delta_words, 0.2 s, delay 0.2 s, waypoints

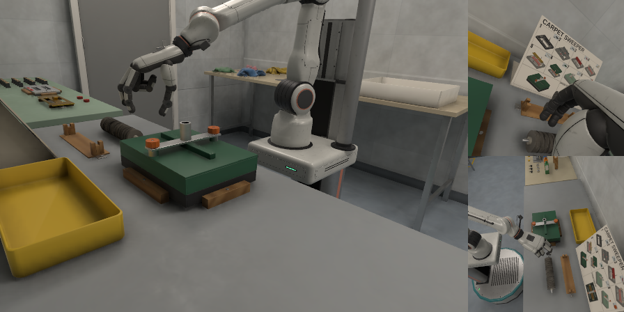R -246 206 917, -16 99 -6, -94 -17 -31, 66, tips 21 23 176, 34 110 178, 9 110 178, -14 57 94, -30 56 85. Camera 1145, 1 35 93, 100 -4 0

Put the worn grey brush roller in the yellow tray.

R left 24 down 5 away 18 ccw 7 tipleft 2 open 1t500500500m500500500r500500500l500500500
